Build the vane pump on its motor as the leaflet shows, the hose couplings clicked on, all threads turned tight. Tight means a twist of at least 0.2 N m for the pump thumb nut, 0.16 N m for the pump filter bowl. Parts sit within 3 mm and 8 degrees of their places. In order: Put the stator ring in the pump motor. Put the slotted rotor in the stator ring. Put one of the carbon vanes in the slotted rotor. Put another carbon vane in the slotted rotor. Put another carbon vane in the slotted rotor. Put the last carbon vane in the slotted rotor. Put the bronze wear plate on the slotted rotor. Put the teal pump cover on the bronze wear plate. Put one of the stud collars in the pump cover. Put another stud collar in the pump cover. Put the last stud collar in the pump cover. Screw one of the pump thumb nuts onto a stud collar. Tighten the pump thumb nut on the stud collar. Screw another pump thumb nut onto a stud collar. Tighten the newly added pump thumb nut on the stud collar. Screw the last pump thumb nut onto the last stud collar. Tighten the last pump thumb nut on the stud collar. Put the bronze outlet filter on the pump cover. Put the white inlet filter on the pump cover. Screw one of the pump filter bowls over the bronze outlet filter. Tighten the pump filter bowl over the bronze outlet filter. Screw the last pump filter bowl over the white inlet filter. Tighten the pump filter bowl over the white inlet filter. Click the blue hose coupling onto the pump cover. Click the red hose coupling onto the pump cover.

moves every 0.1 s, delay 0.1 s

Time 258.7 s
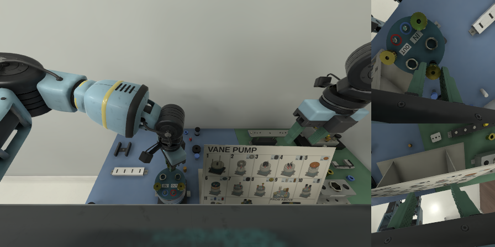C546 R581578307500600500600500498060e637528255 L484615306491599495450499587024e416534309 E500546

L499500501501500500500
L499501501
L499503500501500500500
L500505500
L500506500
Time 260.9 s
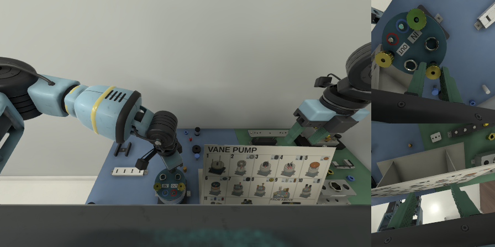C546 R581578307500600500600500498060e637528255 L484618306500600501450499587025e412536308 E500546

hold
L499500501500522501500
L499500501501543501500
L499500501501551500500e500497500
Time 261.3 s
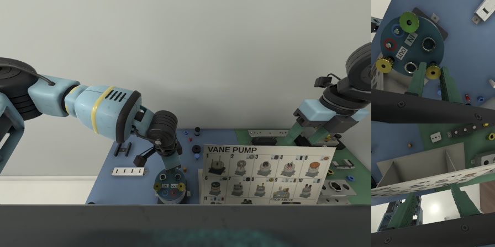C546 R581578307500600500600500498060e637528255 L484618306500600500471500596025e412536308 E500546

L499500500500552500500
L499500500501552500500
L499500500501551500500e501498499
L499500500501551501500
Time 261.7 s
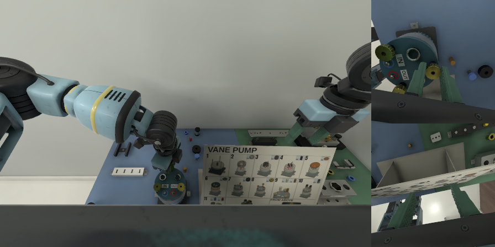C546 R581578307500600500600500498060e637528255 L484618306501600500554499584024e412535308 E500546

L499500500501552501500
L499500500501552500500
L499500500500551500500e500497500
L499500500500551500500
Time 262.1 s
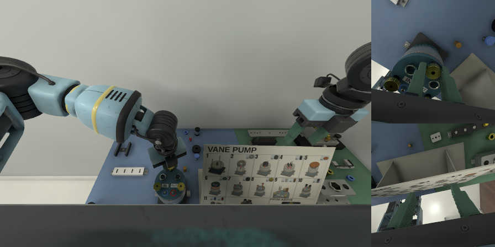C546 R581578307500600500600500498060e637528255 L484618306500600500598500521024e412535308 E500546

L498500500501551500500
L498500500501551500500e500498500
L498500500501551500500
L498500500501552500500
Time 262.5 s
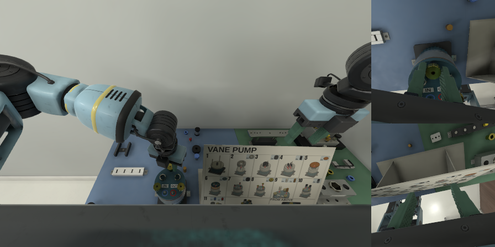C546 R581578307500600500600500498060e637528255 L484618306501600501585500447024e412534308 E500546

L498500500501552501500e501498500
L498500500500551501500
L498500500500547501510
L498500500501530501508
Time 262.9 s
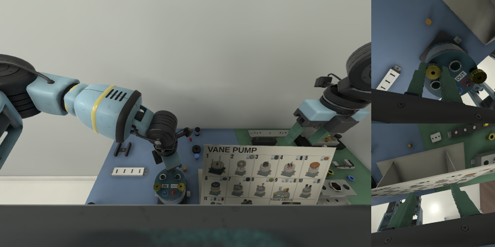C546 R581578307500600500600500498060e637528255 L484618306500600500525500403034e412534308 E500546

hold
hold
hold
hold
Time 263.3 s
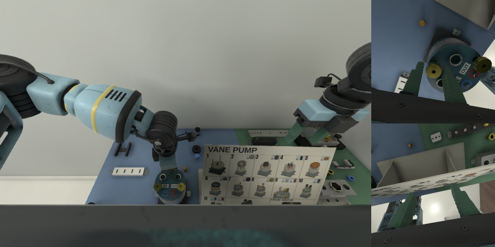C546 R581578307500600500600500498060e637528255 L484618306500600501516501401032e412534308 E500546

hold
L500500500499477500500e500498499
L500500500499454500500
L500500500500446500500
L500501500500445500500e499501501
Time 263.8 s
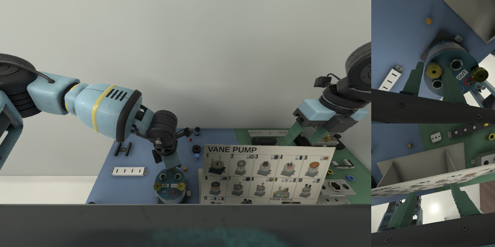C546 R581578308500600500600500498060e637528255 L484619307500600500557501418032e412535308 E500546

L500500500500445500500
L500500500499445500500
L500500500499444499500e499499499
L500500500500444500500
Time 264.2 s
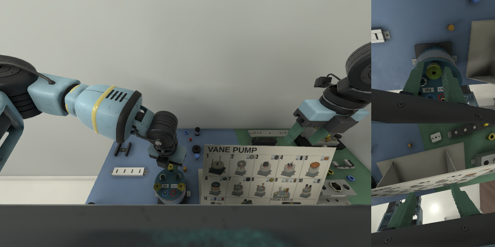C546 R581578307500600500600500498060e637528255 L484619306500600500599500487032e412535308 E500546

L500500500500445500500
L500500500499445500500
L500500500499445500500
L500500500500445500500e500499500
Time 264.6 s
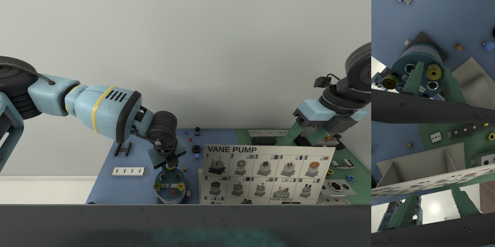C546 R581578307500600500600500498060e637528255 L484619306500600500576500565032e412536308 E500546

L500500500500445500500
L500499500500445500500
L500500500499445500500e499500500
L500500500499445500500
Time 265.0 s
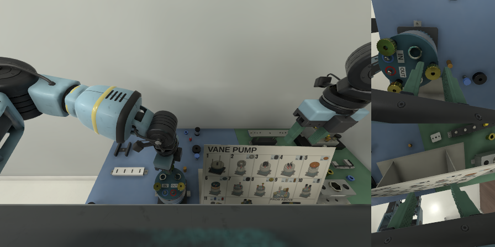C546 R581578307500600500600500498060e637528255 L484619306500600501513499599032e412536308 E500546

L500500500500445500500
L500500500500445500500
L500500500499444500500e500501500
L500500500499444500500
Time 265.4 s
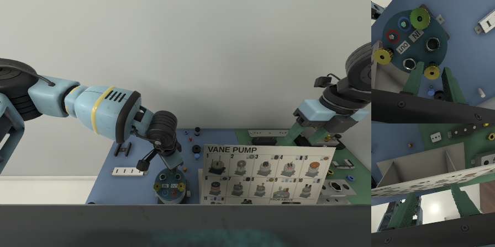C546 R581578307500600500600500498060e637528255 L484618306500600500428500569032e411536308 E500546

L500500500500445500500
L500501500500449500500
L500500500500468500500
L500500500500489500500
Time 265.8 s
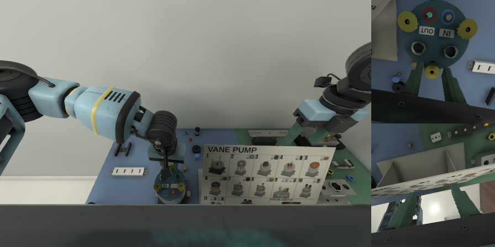C546 R581578307500600500600500498060e637528255 L484619306500600501400500499032e411538308 E500546

hold
L500500500500500500488
hold
hold
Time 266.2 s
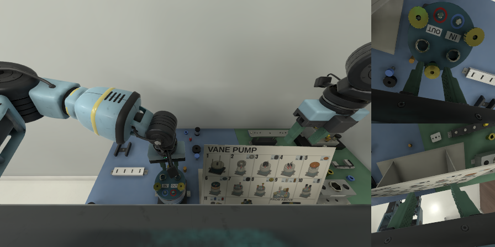C546 R581578307500600500600500498060e637528255 L484619306501600501400501495025e411538308 E500546

hold
L498500500500504501500e501496500
L498500500500524501500e502495500
L498500500500544500500
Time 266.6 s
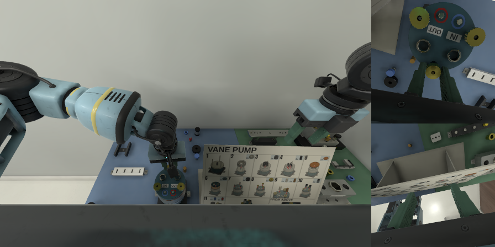C546 R581578307500600500600500498060e637528255 L484619306500600501400500502024e411537308 E500546

L498500500501553500500
L498500500501556500500e501497500
L498500500501556501500
L498500500501556501500
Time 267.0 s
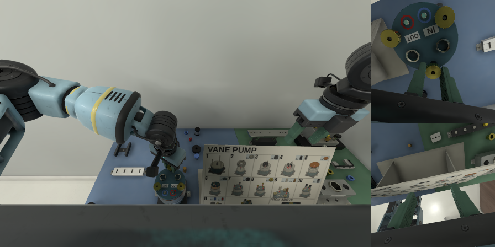C546 R581578307500600500600500498060e637528255 L484619306501600501431500572024e411536308 E500546

L498500500500556501500
L498500500500556501500e501497500
L498500500501556500500
L498500500501556500500
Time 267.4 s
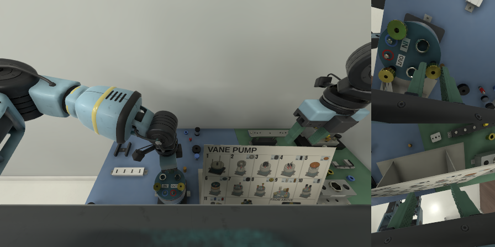C546 R581578307500600500600500498060e637528255 L484619306500600500507500600024e412536308 E500546

L498500500501556500500e501497500
L498500501501556501500
L498500501501556501500
L498500501501556500500e500498499
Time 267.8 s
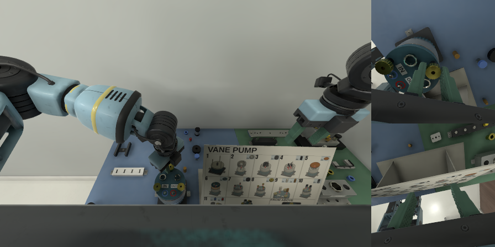C546 R581578307500600500600500498060e637528255 L484619306500600500579500561024e412535308 E500546

L498500501501556500500
L498500501501556500500
L498500501501556500500e500498500
L498500501501556500500
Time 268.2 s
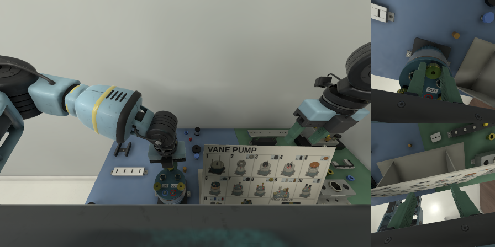C546 R581578307500600500600500498060e637528255 L484619306500600500598500483024e412535308 E500546

L498500501501556500500
L498500501501556500500e501497499
L498500501501556500500
L498500501501552500510
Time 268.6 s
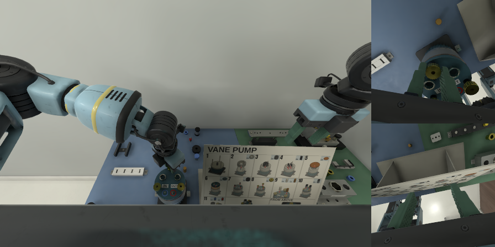C546 R581578307500600500600500498060e637528255 L484619306500600500553500415024e412534308 E500546

L498500501501533501508
hold
L500500500500502500500
hold
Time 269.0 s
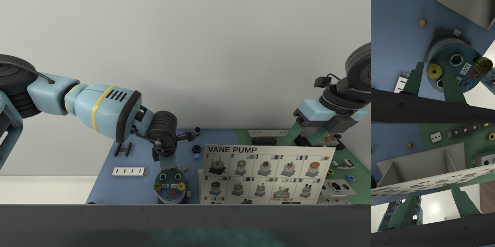C546 R581578307500600500600500498060e638528255 L484619306500600501516501401032e412534308 E500546

hold
hold
L500500500500477500500
L500500500500454500500e501499500
L500500499499446500500
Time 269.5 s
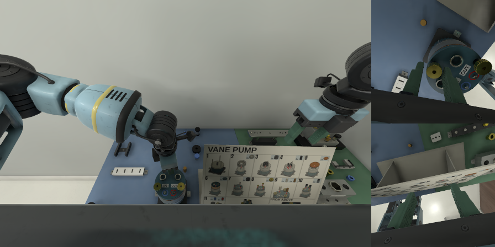C546 R581578307500600500600500498060e637528255 L484619306500600501530501404032e412535308 E500546

L500500499499445500500
L500501500500444500500e500500500
L500500501500445500500
L500499500499445500500
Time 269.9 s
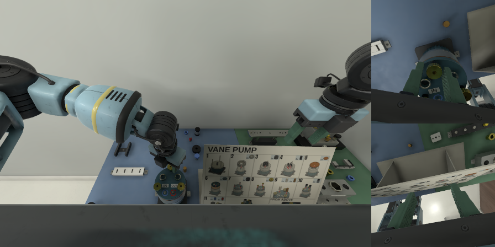C546 R581578307500600500600500498060e637528255 L484619306500600501594500467032e412535308 E500546

L500500500499445500500e500500500
L500500500500445500500
L500500500500445500500
L500500500499445500500
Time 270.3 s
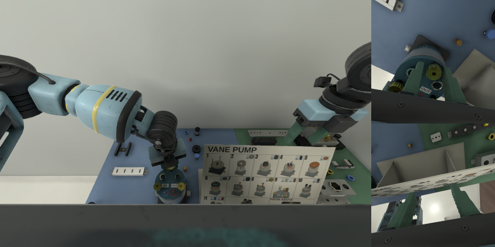C546 R581578308500600500600500498060e637528255 L484619306500600501588500548032e412535308 E500546

L500500500499445500500e500500500
L500500500500444500500
L500500500500445500500
L500500500500445500500
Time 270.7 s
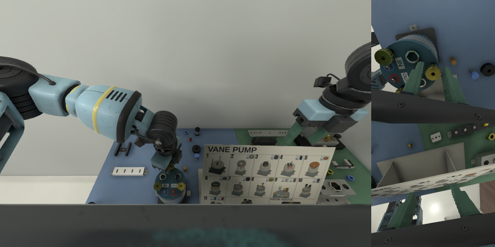C546 R581578308500600500600500498060e637528255 L484619306500600501523499597032e412536308 E500546

L500500500500445500500e500500500
L500500500499445500500
L500500500499445500500
L500500500500444500500e500501501
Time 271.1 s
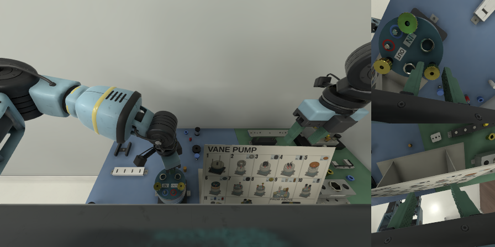C546 R581578308500600500600500498060e637528255 L484619307500600500444500583032e411537308 E500546

L500500500500445500500
L500500500500445500500
L500500500500448500500e500500500
L500500499499468500500
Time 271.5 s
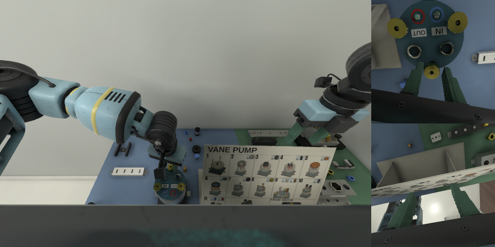C546 R581578307500600500600500498060e637528255 L484619306500600501401500514032e411537308 E500546

L500500500500489500500
hold
L500500500500500500488
hold
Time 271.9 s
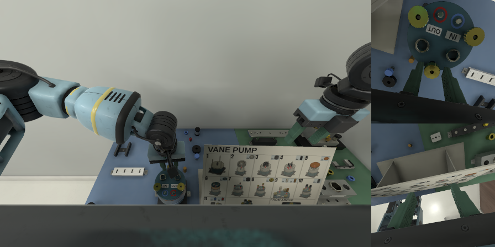C546 R581578307500600500600500498060e637528255 L484619306500600501400500495031e411537308 E500546

hold
hold
L498500500500504500500
L498501500500524500500
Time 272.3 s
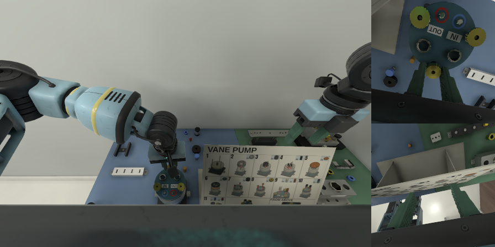C546 R581578307500600500600500498060e637528255 L484619306500600501400500495025e411537308 E500546

L498501500500544501500
L498501500501554501500e501497500
L498501500501556500500
L498501500501556500500
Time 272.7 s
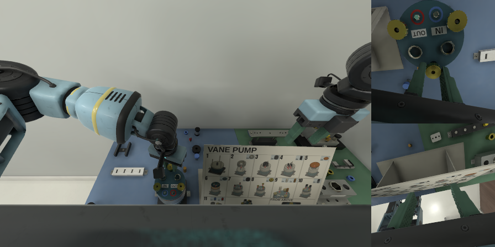C546 R581578307500600500600500498060e637528255 L484619306500600501418500557025e411537308 E500546

L498501500500556501500e501497500
L498501500501556501500
L497501500501556501500
L497501500501556501500e500497500
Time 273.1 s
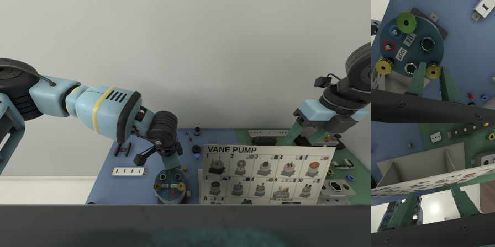C546 R581578307500600500600500498060e637528255 L485619306501600501487499599025e411536308 E500546

L497501500501556501500
L498501501501556501500
L498501501501556500500e500498500
L498501501501556500500
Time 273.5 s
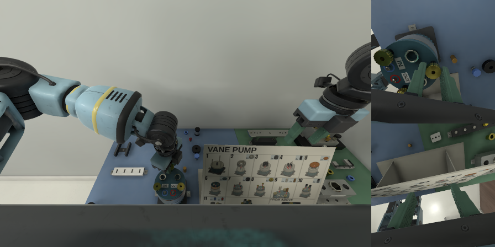C546 R581578307500600500600500498060e637528255 L485619306500600500565500576025e412535308 E500546

L498501501501556500500
L498501501501556500500e500498499
L498501501501556500500
L498501501501556500500
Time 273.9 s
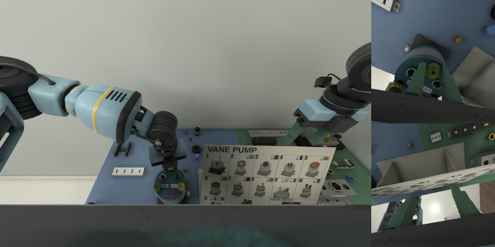C546 R581578307500600500600500498060e637528255 L484619306500600500600500503025e412535308 E500546

L498501501501556500500e500498500
L498501501501556500500
L499501501501556500500
L499501501501556500500
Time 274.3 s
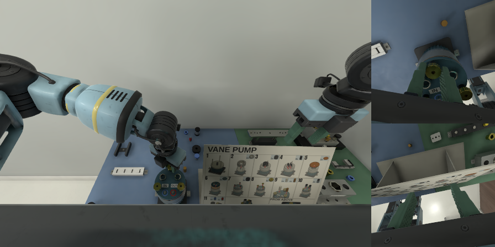C546 R581578307500600500600500498060e637528255 L484619306500600500576500436025e412534308 E500546

L499501501501552500510e501497500
L499501501501532500508
L500500500501511500500
L500499500
